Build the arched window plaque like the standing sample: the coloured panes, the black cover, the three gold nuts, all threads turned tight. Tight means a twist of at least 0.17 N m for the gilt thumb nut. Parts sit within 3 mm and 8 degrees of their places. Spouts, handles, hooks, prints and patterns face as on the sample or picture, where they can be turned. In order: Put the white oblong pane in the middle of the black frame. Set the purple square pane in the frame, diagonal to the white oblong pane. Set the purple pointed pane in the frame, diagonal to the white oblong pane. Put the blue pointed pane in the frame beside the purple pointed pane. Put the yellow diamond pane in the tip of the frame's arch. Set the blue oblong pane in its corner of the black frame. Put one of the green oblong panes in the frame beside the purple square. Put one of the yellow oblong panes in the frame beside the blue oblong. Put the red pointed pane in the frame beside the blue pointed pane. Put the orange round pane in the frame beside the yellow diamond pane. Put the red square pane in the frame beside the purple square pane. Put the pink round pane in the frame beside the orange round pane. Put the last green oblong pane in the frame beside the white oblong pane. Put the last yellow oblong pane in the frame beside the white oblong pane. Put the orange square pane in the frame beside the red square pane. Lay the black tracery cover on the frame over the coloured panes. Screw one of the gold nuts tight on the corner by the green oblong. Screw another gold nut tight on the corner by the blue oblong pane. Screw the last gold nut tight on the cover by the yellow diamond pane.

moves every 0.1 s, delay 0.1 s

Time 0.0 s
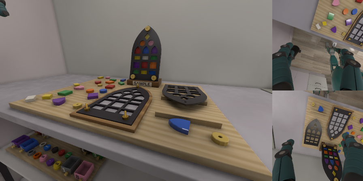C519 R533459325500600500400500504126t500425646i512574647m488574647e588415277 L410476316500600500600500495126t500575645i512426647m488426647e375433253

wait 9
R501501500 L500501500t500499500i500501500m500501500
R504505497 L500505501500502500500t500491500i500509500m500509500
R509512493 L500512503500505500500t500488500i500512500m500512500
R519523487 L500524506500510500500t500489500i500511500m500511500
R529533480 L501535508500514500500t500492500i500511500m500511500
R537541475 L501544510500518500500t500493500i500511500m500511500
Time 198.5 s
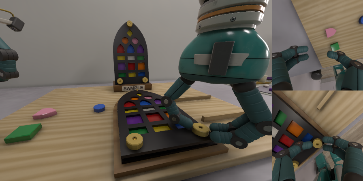C519 R527529286499600500594501465023t500479629i512520630m488520630e601455289 L430511300499600499598501481044t500531629i512470630m488470631e373440255

R500500500500444500500e499499500
R500500500500444500500
R500500500500444500500e500498500
R500500500500444500500
R500500500500444500500
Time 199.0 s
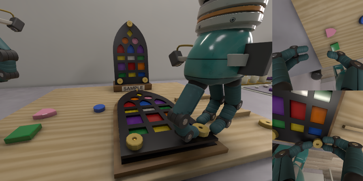C519 R527529287500600500577500564023t500479629i512520630m488520630e600454289 L430512300499600499598501481044t500531629i512470630m488470631e373440255

R500500500500444500500e500500500
R500500500500444500500
R500500500500444500500
R500500500500444500500e500498499
R500500500500444500500
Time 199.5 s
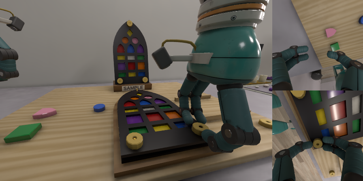C519 R527530286499600501472499596023t500479629i512520630m488520630e601455289 L430512300499600499598501481044t500531629i512470630m488470631e373440255

R500500500500444500500
R500501500499444500500
R500500500500444500500e500499500
R500500500500445500500
R500500500500448500500
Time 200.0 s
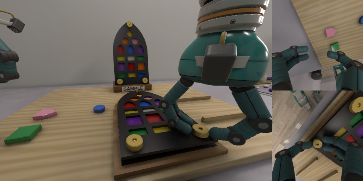C519 R527530286499600500406499535023t500479629i512520630m488520630e601455289 L430512300499600499598501481044t500531629i512470630m488470631e373440255

R500500500500467500500
R500500500
hold
R500500500500500500500
hold
Rt500504500i500496500m500496500
R500500500500502500500t500505500i500495500m500495500
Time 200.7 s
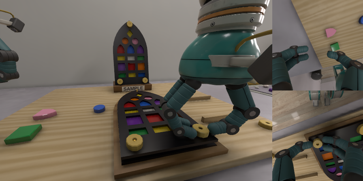C519 R527530286499600500400499506022t500480630i512519630m488519630e601456289 L430512300499600499598501481044t500531629i512470630m488470631e373440255

R500500500500504500500t500500499
R500500500500508500500t500499499i500495500m500495500
R500500500500513500500t500500499i500501500m500499500e498496500
R500500500500524500500t500504499i500499499m500499499
R500500500500535500500t500506498i500498499m500497498
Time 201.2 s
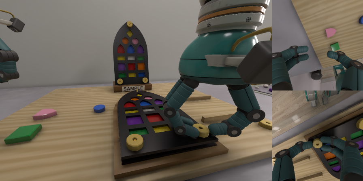C519 R527530286499600500404499529018t500481629i512515630m488516631e601455289 L430512300499600499598501481044t500531629i512470630m488470631e373440255

R500500500500545500500t500505498i500497499m500497498
R500500500500552500500t500502499i500498499m500498499e499499500
R500500500500556500500t500503499i500497499
R500500501500557500500i500497498m500497498
R500500501500556500500t500504498i500496498e500498500 L500500500
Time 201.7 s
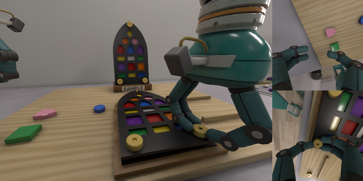C519 R527530286499600500468499595016t500482629i512515630m488515630e601455289 L430512300499600499598501481044t500531629i512470630m488470631e373440255

R500500500500556500500t500505498m500496498
R500500500500556500500
R500500500500556500500t500506498i500494498m500495499
R500500500500556500500e501497500
R500500500500556500500
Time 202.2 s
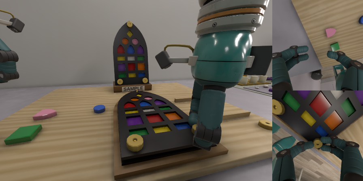C519 R527530287499600500573500568015t500483629i512515631m488515631e601455289 L430512300499600499598501481044t500531629i512470630m488470631e373440255

R500500500500555500500
R500500500500556500500
R500500500500556500500e500499500
R500500500500556500500
R500500500500556500500
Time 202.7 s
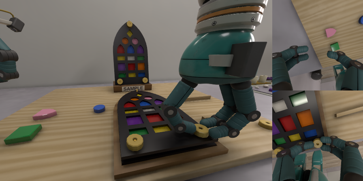C519 R527530287500600500598500481015t500483630i512514631m488515631e601455289 L430512300499600499598501481044t500531629i512470630m488470631e373440255

R500500499500556500500e501499500
R500500499500556500500
R500500500500556500500
R500500500501556500500e500498500
R500500500501556500500
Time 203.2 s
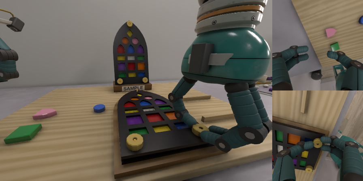C519 R527529286500600500533500406015t500483630i512514631m488515631e601454289 L430511300499600499598501481044t500531629i512470630m488470631e373440255

R500500500500556500500
R500500500500556500500e500500500
R500500500500556500500
R500500500500556500500e499499500
R500500500500556500500
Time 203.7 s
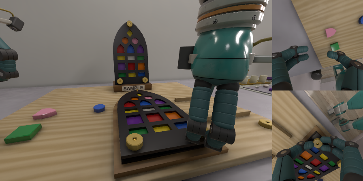C519 R527529286499600500427499431015t500483630i512514631m488515631e601454289 L430511300499600499598501481044t500531629i512470630m488470631e373440255

R500500500500553500500
R500500500500533500500
R500500500500512500500i500494496m500495497
hold
hold
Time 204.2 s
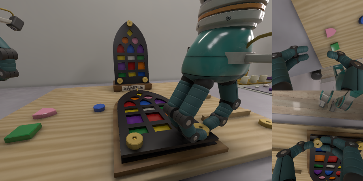C519 R527529286499600500406499465015t500483630i512514631m488515631e601455289 L430511300499600499598501481044t500531629i512470630m488470631e373440255

R500500500500498500500t500504498i500495497m500496498
R500500500500496500500t500501499i500498499m500499499e498497500
R500500500500492500500t500499500i500501500m500501500e498497500
R500500500501487500500t500498500i500502500m500503500
R500500500500476500500t500497500i500504500m500504500
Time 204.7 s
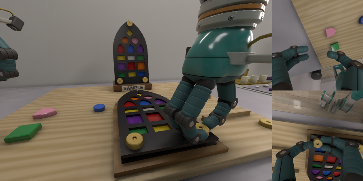C519 R527529286499600500411499454017t500481630i512515631m488516631e601454289 L430511300499600499598501481044t500531629i512470630m488470631e373440255

R500500500500464500500t500497500m500504500
R500500500500454500500e498500500
R500500500500448500500t500499500i500502500m500502500
R500500500500445500500t500501500e499498500
R500501500500444500500t500501500
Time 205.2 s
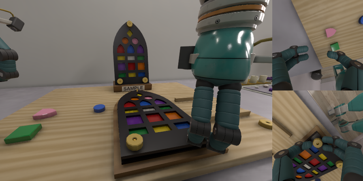C519 R527529286499600500487500401024t500479630i512519631m488520631e601454289 L430511300499600499598501481044t500531629i512470630m488470631e373440255

R500500500500444500500
R500500500500444500500e499499500
R500500500500444500500
R500500500501444500500
R500500500500445500500e500500500
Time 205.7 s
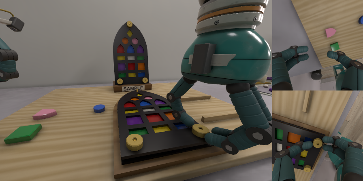C519 R527530286499600500572501431024t500479630i512520631m488520631e601455289 L430512300499600499598501481044t500531629i512470630m488470631e373440255

R500499500500444500500
R500500500500444500500
R500501500500444500500e501499500
R500500500500444500500
R500499500500444500500
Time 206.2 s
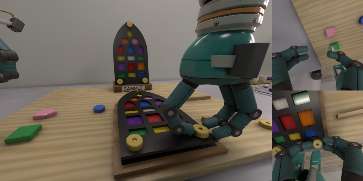C519 R527530286499600500593500537024t500479630i512520631m488520631e601455289 L430512300499600499598501481044t500531629i512470630m488470631e373440255

R500500500500444500500e500500500
R500500500500444500500
R500500500500444500500
R500500500500444500500e500499500
R500500500500445500500
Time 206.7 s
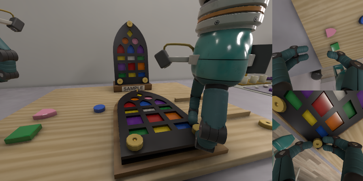C519 R527530286499600500524500597024t500479630i512520631m488520631e601455289 L430512300499600499598501481044t500531629i512470630m488470631e373440255

R500500500500444500500
R500500500500444500500e499500500
R500500500500444500500
R500500500500444500500
R500500500500444500500e499500500
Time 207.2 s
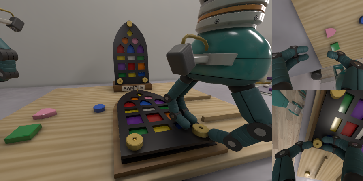C519 R527529286499600500422499562024t500479630i512520631m488520631e601455289 L430511300499600499598501481044t500531629i512470630m488470631e373440255

R500500500500444500500
R500500500500448500500
R500500500500467500500e500499500
hold
hold
